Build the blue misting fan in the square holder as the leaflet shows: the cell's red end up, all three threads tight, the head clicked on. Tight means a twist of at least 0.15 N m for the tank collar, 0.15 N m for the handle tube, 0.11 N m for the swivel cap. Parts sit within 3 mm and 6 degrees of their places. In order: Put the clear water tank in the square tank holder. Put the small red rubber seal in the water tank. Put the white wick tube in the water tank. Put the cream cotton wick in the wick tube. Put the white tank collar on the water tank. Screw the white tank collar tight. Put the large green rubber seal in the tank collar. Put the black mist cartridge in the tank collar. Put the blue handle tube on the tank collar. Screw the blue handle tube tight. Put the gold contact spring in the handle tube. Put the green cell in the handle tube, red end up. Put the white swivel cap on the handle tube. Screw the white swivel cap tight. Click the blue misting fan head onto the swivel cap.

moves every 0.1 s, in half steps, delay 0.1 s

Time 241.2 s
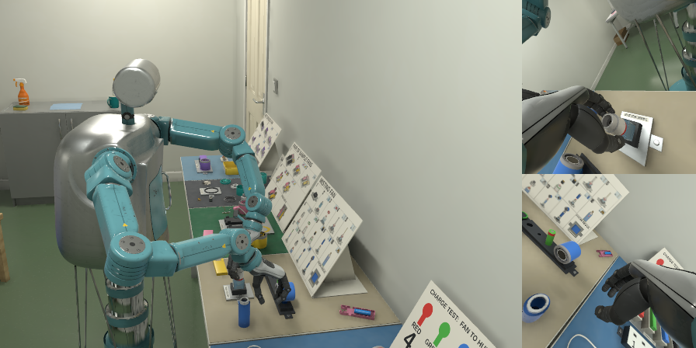C519 R515695553500600500596500527028t516525624i524568625m506568625e435638500 L492708610500600500525500597041t515481624i524425625m506426625e482615685

L498500501498446501500
L500500500498456501500
L502500499500458500500e491458451
L502500499500454500500e492474464
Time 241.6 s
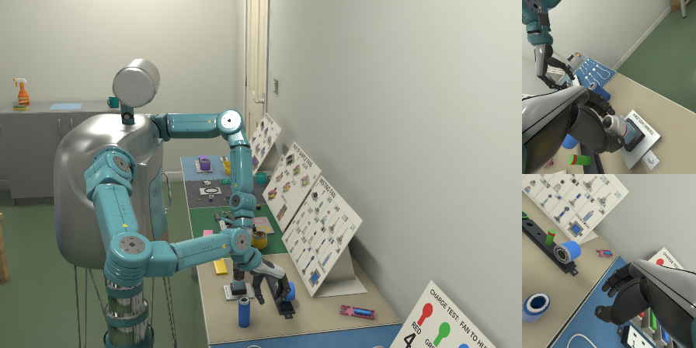C519 R515695552500600500596500527028t516525624i524568625m506568625e435638500 L492708610500600499485501599040t515481624i524426625m506426625e481603676

L503500501500436500500e493482470
L501500502500416500500e494494474
L501502502502402499500e500520487
L501500502502396499500e508556507
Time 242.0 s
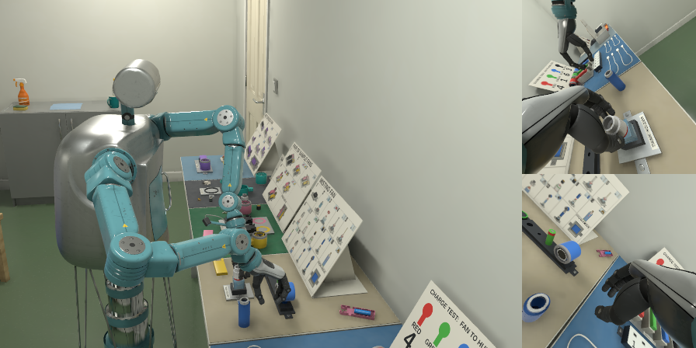C519 R515695552500600500596500527028t516525624i524568625m506568625e435637500 L492708610500600499438501579040t515481624i524426625m506426625e480603672

L498502501501392502500e509594515
L498502501500390500500e501622513
L500500500500390500500e487638500
L500500500500394500500e471640485
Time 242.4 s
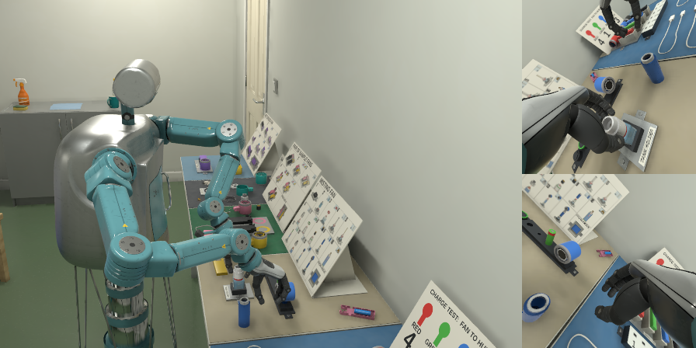C519 R515695553500600500596500527028t516525624i524568625m506568625e435637500 L492708610500600500401500513040t515481624i524426625m506426625e480625674

L499502503500426500500e472598482
L501502502500466500500
hold
hold
